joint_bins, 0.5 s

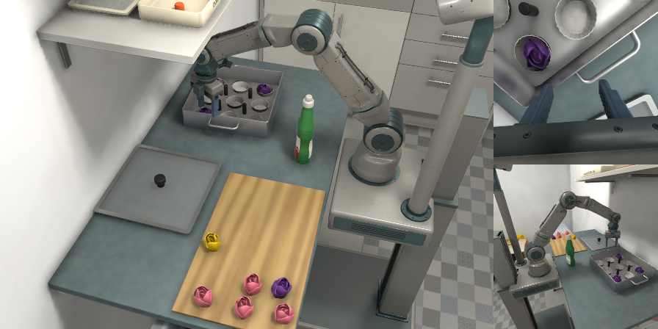R joints -2 34 -8 84 5 61 -67, 632 -35 1087, 1 -1 -100, -86 51 -2, 59. Torso joints 597. Base. Camera 157 1192 2118, 19 -68 -70, -96 -26 0

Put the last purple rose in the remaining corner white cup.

91 97 134 179 122 108 171 137 128 128 128 128
